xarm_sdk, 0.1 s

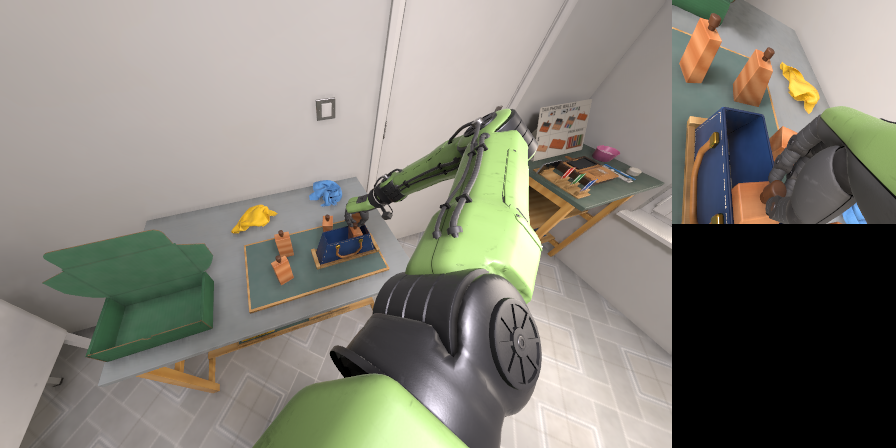R 405 -515 180, 3 -8 -100, 92 39 0, 8, tips 16 35 124, 25 60 125, 7 54 125, -10 43 56. Base. Head -49 49. Camera 102 -60 794, 44 -50 -75, -75 -66 0
arm.set_servo_cartesian([405.1, -514.9, 179.6, -179.8, 5.0, 113.2])
arm.set_gripper_position(66)
arm.move_thumb(16.4, 34.6, 123.8)
arm.move_index(24.6, 60.0, 125.4)
arm.move_middle(6.8, 54.3, 125.2)
arm.move_ring(-10.0, 43.0, 55.7)
base.move(0.0, 0.0, 0.0)
head.move(-48.7, 48.7)

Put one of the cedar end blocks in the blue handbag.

arm.set_servo_cartesian([407.6, -515.5, 166.7, -180.1, 4.6, 113.5])
arm.set_gripper_position(0)
arm.move_thumb(19.3, 48.5, 118.9)
arm.move_index(21.9, 47.7, 121.0)
arm.move_middle(6.7, 53.0, 124.5)
arm.move_ring(-10.0, 43.1, 55.7)
